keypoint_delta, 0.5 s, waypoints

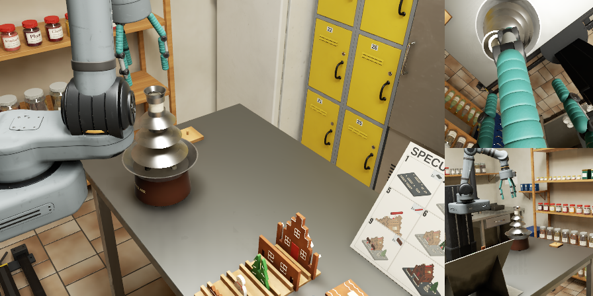R -190 467 1025, 8 99 10, 63 2 -78, 100. Base. Camera 1748, 0 56 83, 100 -1 0

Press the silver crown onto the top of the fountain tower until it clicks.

done
